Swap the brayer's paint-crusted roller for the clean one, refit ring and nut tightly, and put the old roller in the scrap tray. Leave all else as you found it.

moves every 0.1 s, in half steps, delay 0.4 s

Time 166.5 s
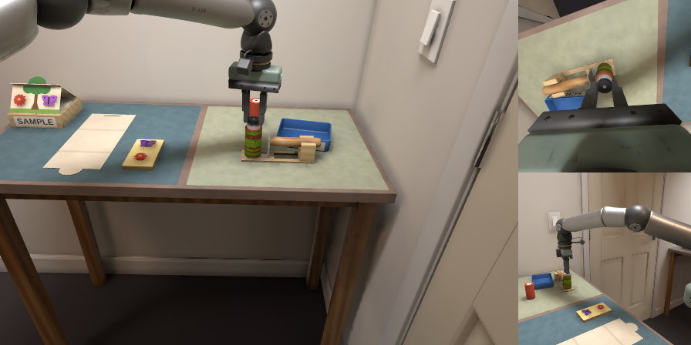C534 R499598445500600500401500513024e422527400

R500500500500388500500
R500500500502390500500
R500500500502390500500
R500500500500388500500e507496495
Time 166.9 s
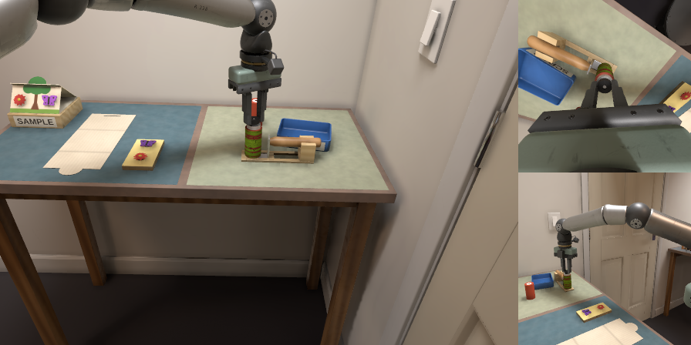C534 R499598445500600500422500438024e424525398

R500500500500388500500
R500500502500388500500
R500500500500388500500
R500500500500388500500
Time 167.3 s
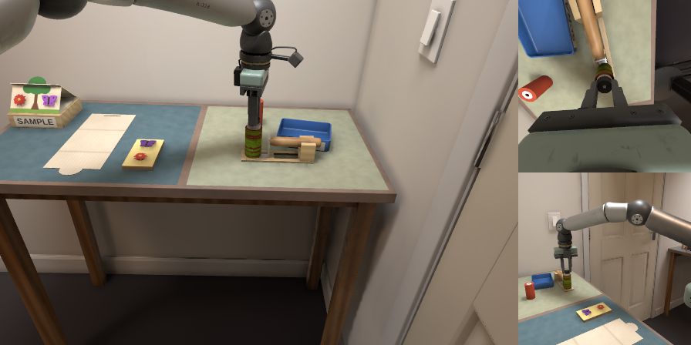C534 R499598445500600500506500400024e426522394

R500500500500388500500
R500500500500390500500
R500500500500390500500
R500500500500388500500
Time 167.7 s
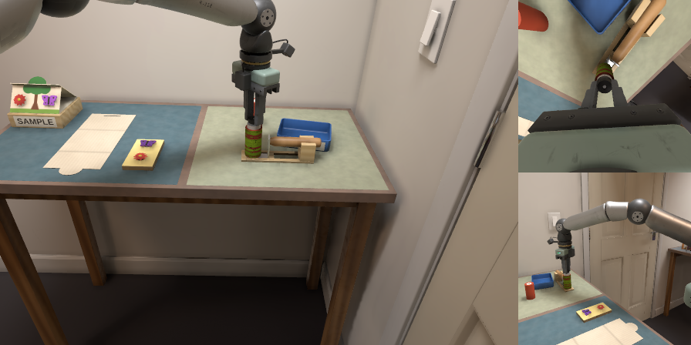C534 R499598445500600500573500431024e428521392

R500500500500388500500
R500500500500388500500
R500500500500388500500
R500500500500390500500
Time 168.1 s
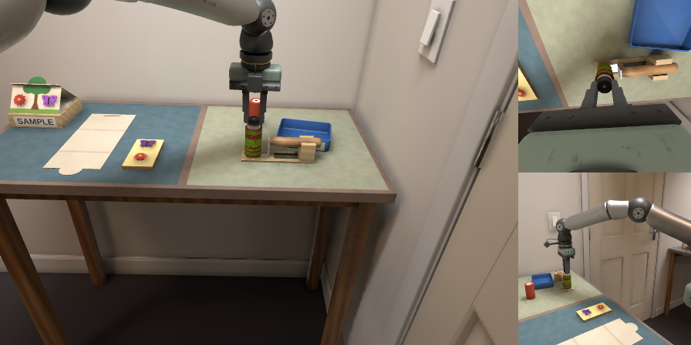C534 R499598445500600500600500510024e431520389

R500500500500392500500
R500500500500400500500
R500500500500416500500
R500500500500452500500
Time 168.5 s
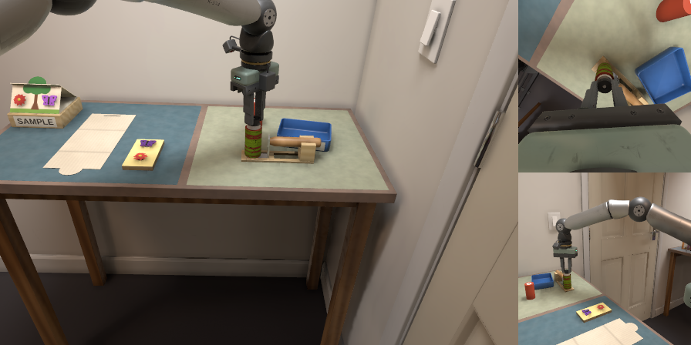C534 R499598445500600500557500582024e434519386

R500500500500484500500
hold
hold
R500500500500502500510
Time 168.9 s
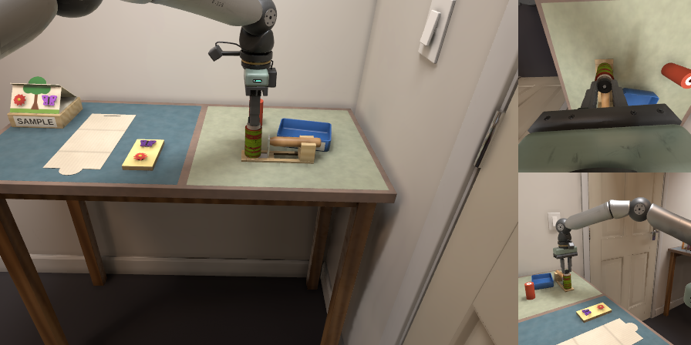C534 R499598445500600500486500599024e437519383

hold
hold
hold
R500500500500506500500
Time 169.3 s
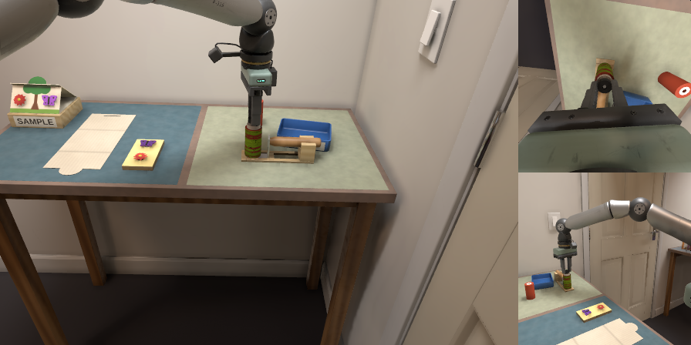C534 R499598445500600500479500598024e437519383

R500500500500534500500e490498510
R500500500500566500500
R498500502500590500500
R500500500500602500500
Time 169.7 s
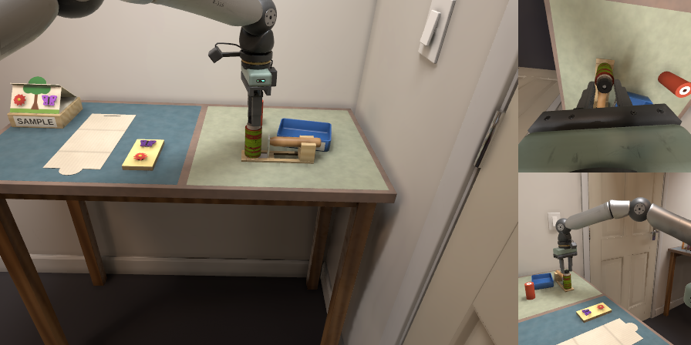C534 R499598445500600500480500598034e437519383

R498500500500606500500
R500500500500606500500
R500500500500608500500
R500500500500608500500
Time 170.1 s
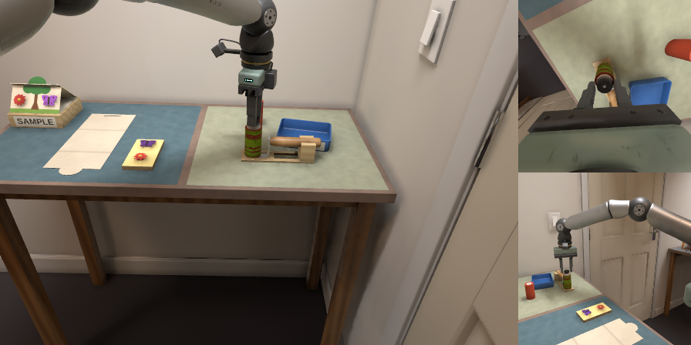C534 R499598445500600500534500594034e435519385

R500500500500608500500
R500502500500608500500
R500500500500606500500
R500500500500606500500
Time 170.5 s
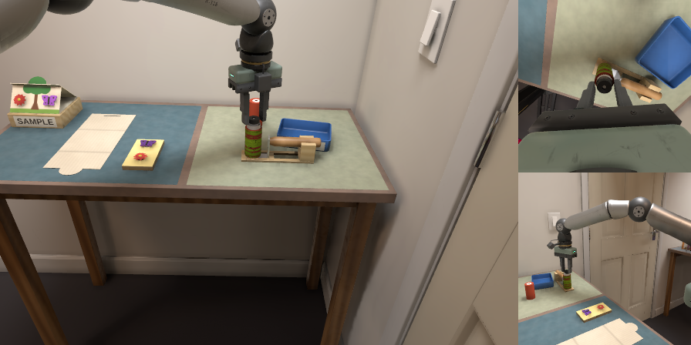C534 R499598445500600500592500538034e432519388

R500500500500608500500
R498500500500608502500
R500500500500608500500
R500500500500608500500
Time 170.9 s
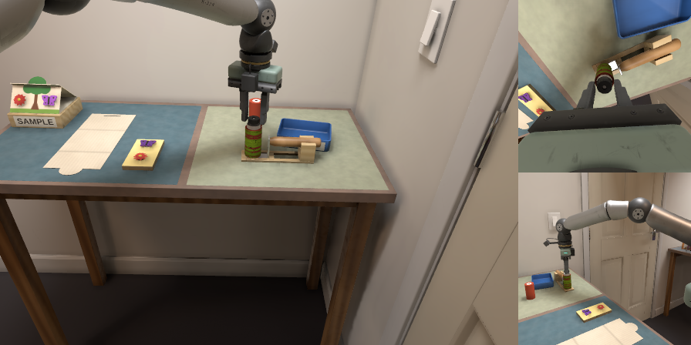C534 R500598445501600500591500458034e430520391

R500500500500606500500e486510515
R500500500500608500500
R500500502500608500500
R500500500500608500500
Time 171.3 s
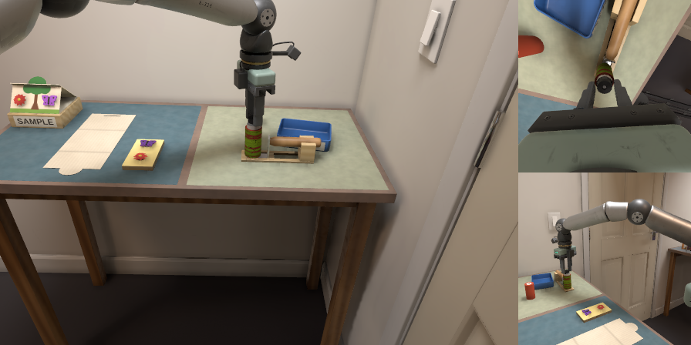C534 R499598445500600500530500405034e427521393

R500500498500608500500
R500500500500608500500
R500500500500606500500
R500500500500604498500
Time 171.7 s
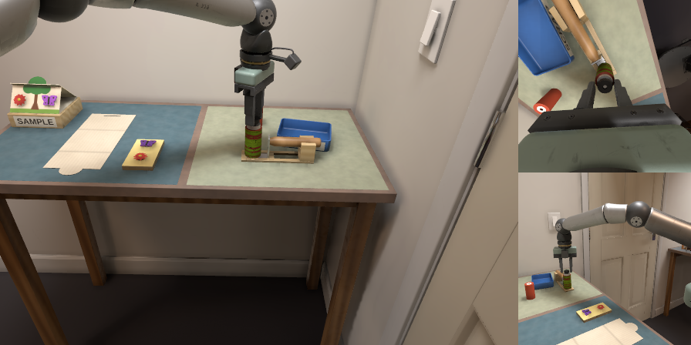C534 R499598445500600500450500413034e425524396

R500500500500596498500
R500502500500580500500e492512510
R500500500500548500500
hold
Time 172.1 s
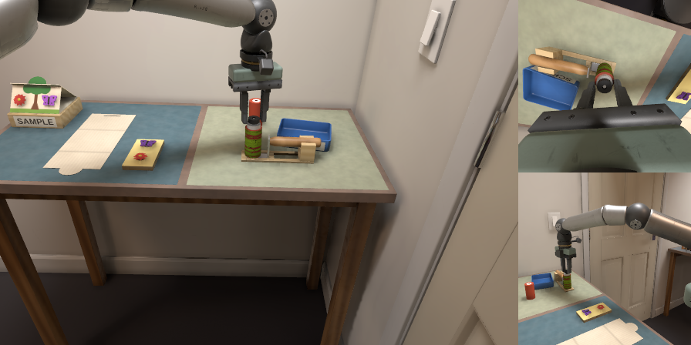C534 R499598445500600500403500477034e423525398

hold
hold
R500502500500500500465
hold
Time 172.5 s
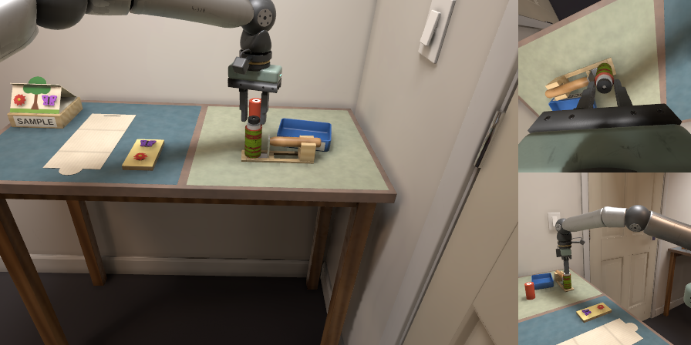C534 R499598445500600500403500526034e422527400

hold
hold
R500500500500482500500
R500500500500448500500
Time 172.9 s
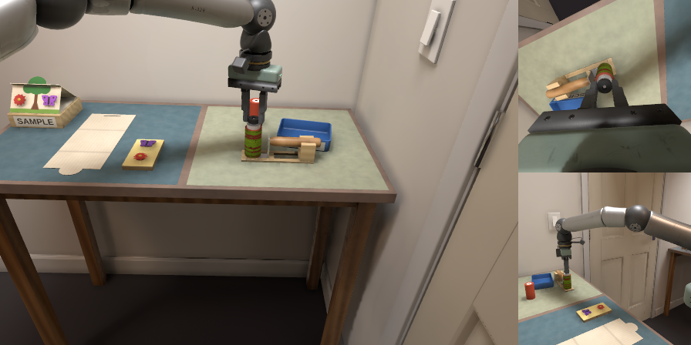C534 R499598445500600500403500526026e422527400

R500502500500420500500
R500502500500402500500
R500500500500394500500
R500500500500392500500
R500500500500392500500
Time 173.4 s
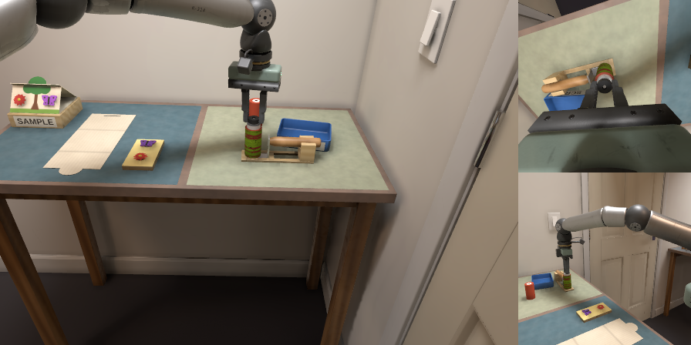C534 R499598445500600500400500508025e422527400

R500500500500392500500e507494493
R500500500500394500500
R500502500500392500500
R500502500500392500500
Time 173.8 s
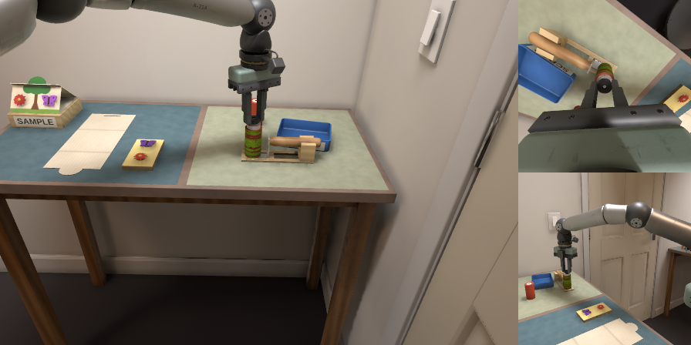C534 R499598445500600500424500435025e424524397

R500502500500392500500
R500502500500392500500
R500502500500392500500
R500502500500392500500
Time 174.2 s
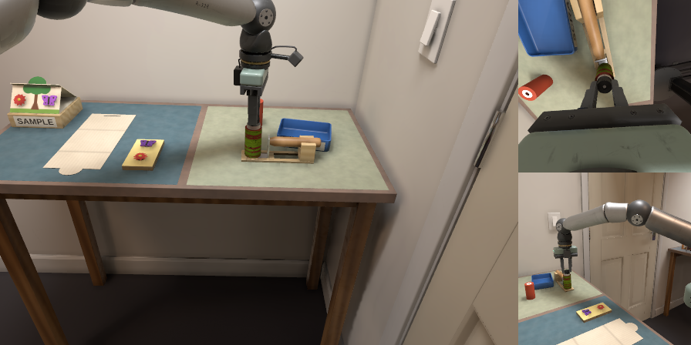C534 R499598445500600500497500400025e426522395

R500502500500392500500
R500500500500392500500
R500500500500392500500
R500500500500394500500e507498493
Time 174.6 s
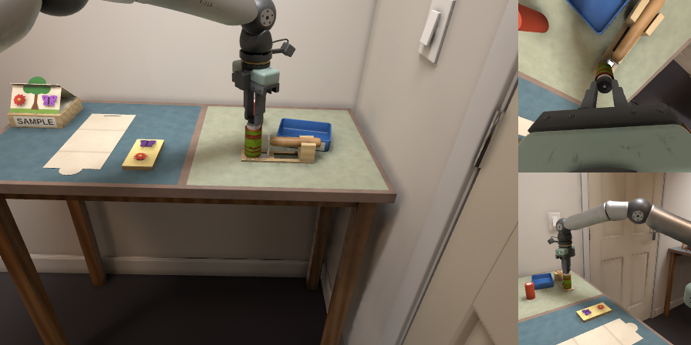C534 R499598445500600500571500430025e428521392

R500500500500392498500
R500502500500392498500
R502502500500392500500
R500502500500392500500
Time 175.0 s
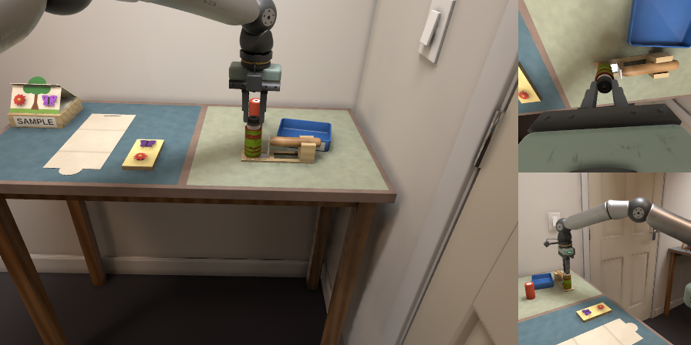C534 R499598445500600500599500516025e431520389

R500502500500392500500
R500502500500398500500
R500502500500410500500
R500500500500436500500
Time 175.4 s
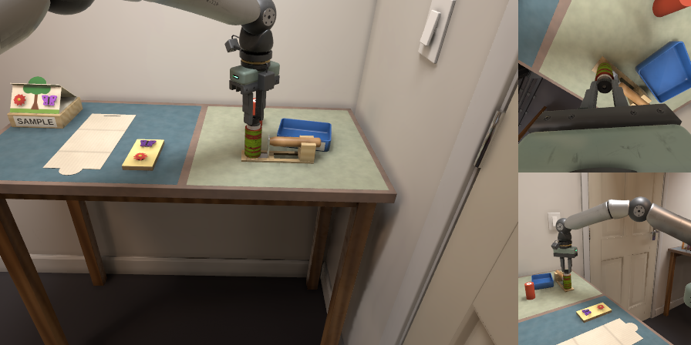C534 R499598445500600500564500577025e433519387

R500502500500472500500
R500502500500494500500
hold
hold
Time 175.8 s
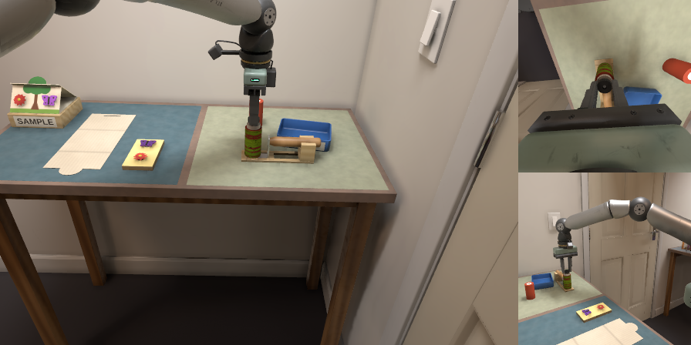C534 R499598445500600500492500600025e436519384

R500502500500500500510
hold
hold
hold
R500498500500518500500
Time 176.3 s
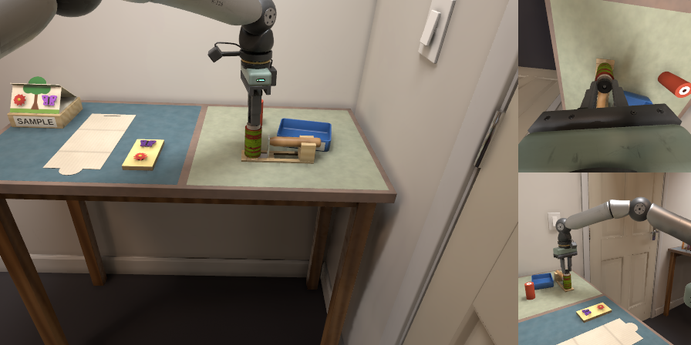C534 R499598445500600500479500598025e436519383

R500498500500552500500
R500500502500580500500
R500500502500598500500
R500500500500606500500
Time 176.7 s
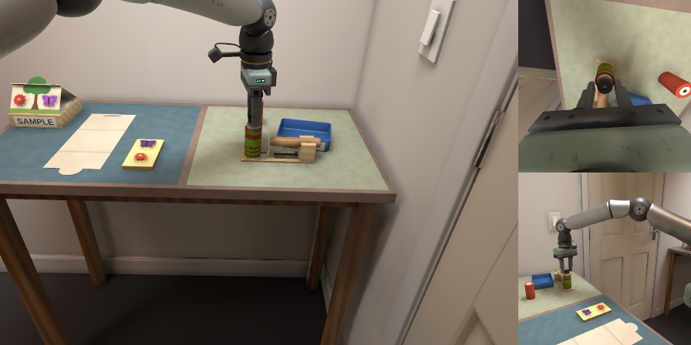C534 R499598445500600500479500598035e437519383

R500500500500608500500
R500500500500608500500
R500500500500606500500
R500500500500606500500
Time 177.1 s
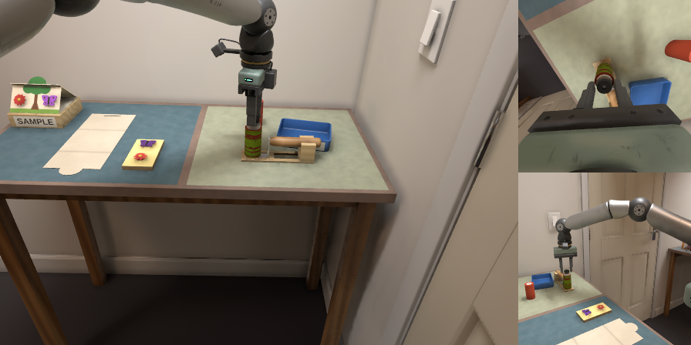C534 R499598445500600500534500594035e435519385

R500500500500608500500e483504517
R500500500500608500500
R498500500500608500500
R500500498500608500500
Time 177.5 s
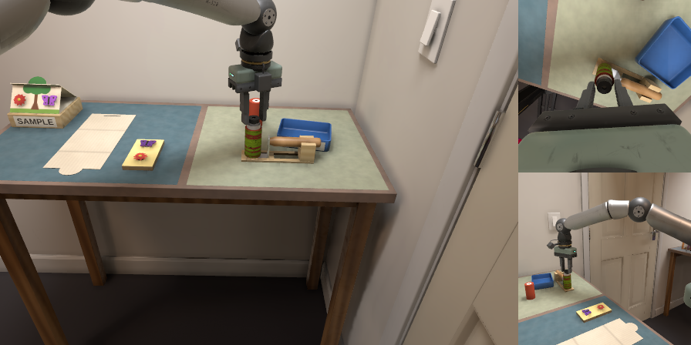C534 R499598445500600500592500539035e432519388

R500500500500606500500
R500500500500606500500
R500502500500608500500
R500500500500608500500
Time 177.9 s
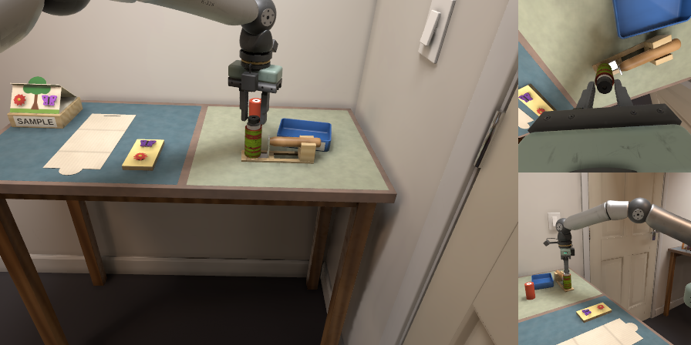C534 R499598445500600500591500458035e429520391

R500500500500608500500
R500500500500608500500
R500500500500608500500
R500500500500606500500
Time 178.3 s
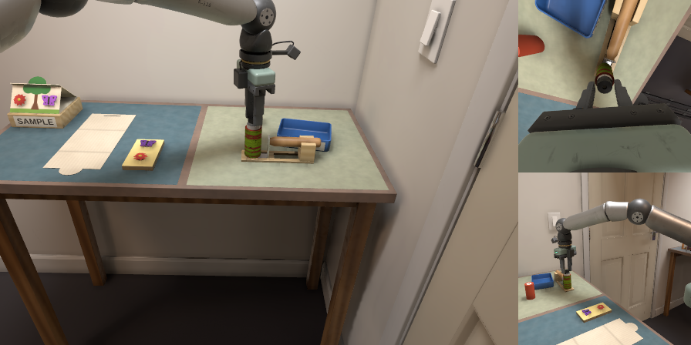C534 R499598445500600500531500405035e427521394

R500500500500606500500e488512514
R502500500502608500500
R500500502502608500500
R500500498500602500500
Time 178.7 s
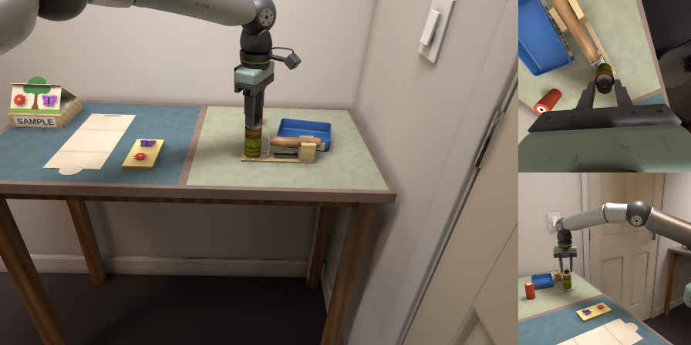C534 R499598445500600500442500419035e424524397

R500500500500590500500
R500500500500564500500
R500500500500530500500
hold
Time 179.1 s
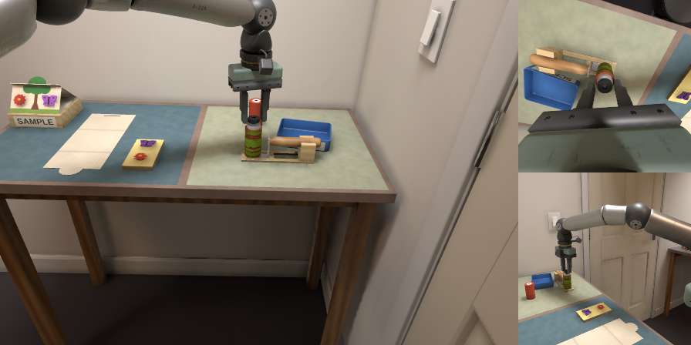C534 R499598445500600501403500478035e423525399

hold
hold
R502500500500500500464
hold
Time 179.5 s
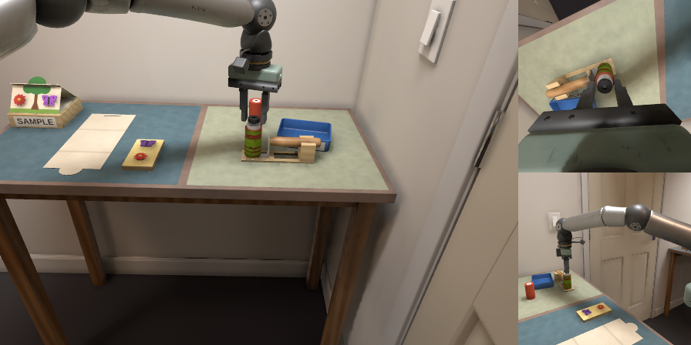C534 R499598445500600500403500526035e422526400

hold
hold
R500502500500480500500
R500502498500448500500
R500502498498420500500
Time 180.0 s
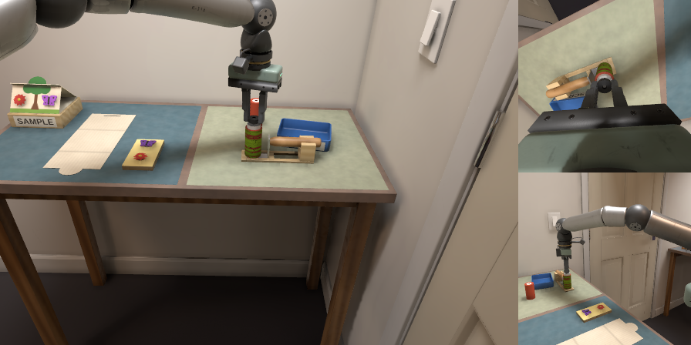C534 R499598445500600500403500526024e422527400

R500502500498402500500
R500502500500396500500e505496495
R500502500500394500500
R500502500500392500500
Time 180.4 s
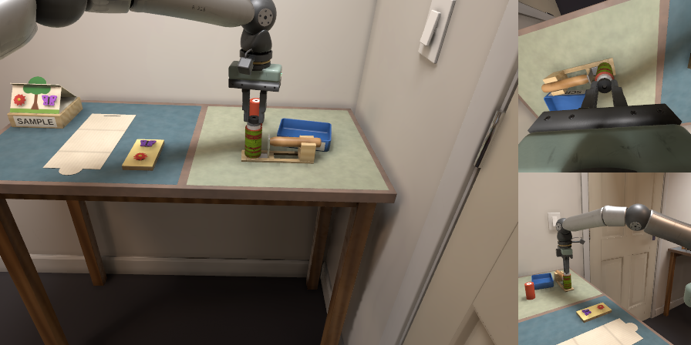C534 R499598445500600501400500508024e422526400

R500502500500392500500
R500502500500392500500
R502502500500392500500
R502500500500392500500
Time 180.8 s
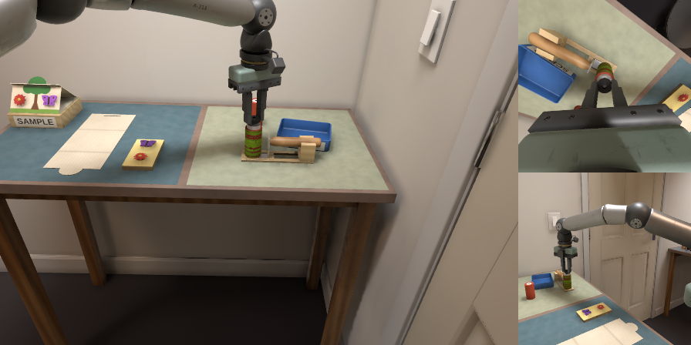C534 R499598445500600500424500435024e424524398

R500500502500392500500
R500502502500392500500
R500502502500392500500
R500502500500392500500
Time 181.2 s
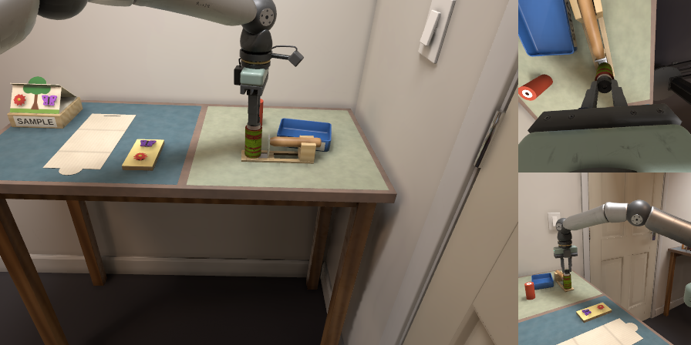C534 R499598445500600500496500400024e426522395

R500502500502392500500
R500502500502392500500e507494491
R500502502500392500500
R498502502500394500500
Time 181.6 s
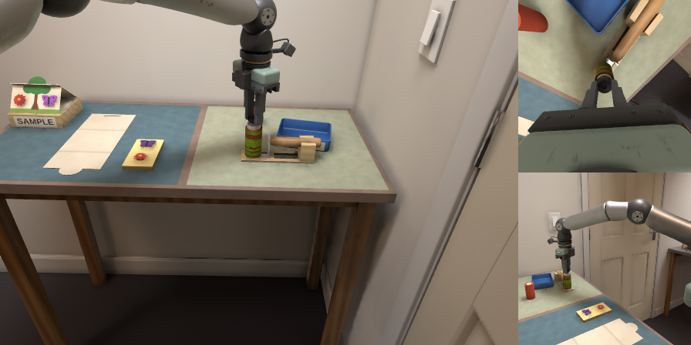C534 R499597445500600500571500430024e429521392

R500502502500392500500
R498502502500392500500
R498502500500392500500
R498502500500392500500
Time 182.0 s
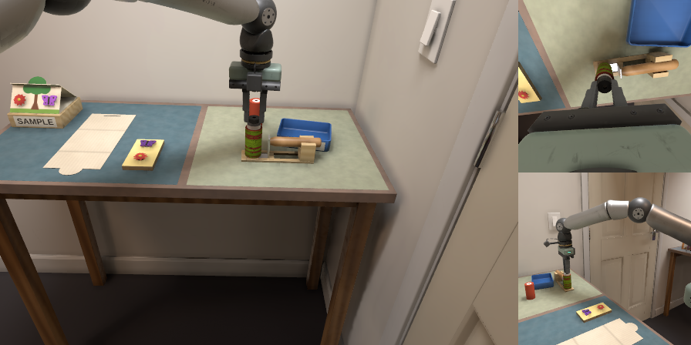C534 R500597445500600500599500515024e431520389

R500502500500392502500
R500502500500398502500
R500502500500410500500
R500502500500436500500
